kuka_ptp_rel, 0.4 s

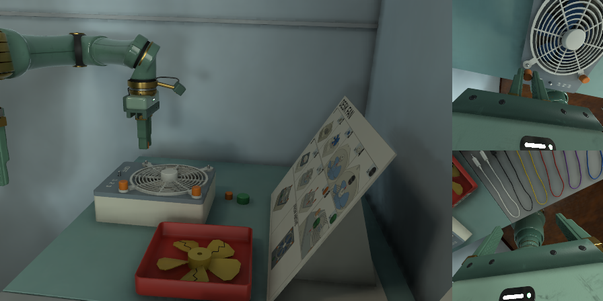R joints 126 29 -98 110 -102 105 -133, 440 -87 1014, 0 0 -100, 0 -100 0, 110. L joints 112 101 -98 127 126 -112 79, 340 451 910, 0 0 -100, 26 -96 0, 18. Torso joints 239. Base. Camera 861 -351 1205, -34 89 -31, 93 37 3

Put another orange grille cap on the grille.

L: PTP_REL {A1 -1.11, A2 -0.02, A3 -1.84, A4 -0.22, A5 -3.37, A6 3.50, A7 -1.94}
L: GRIP(0.0)
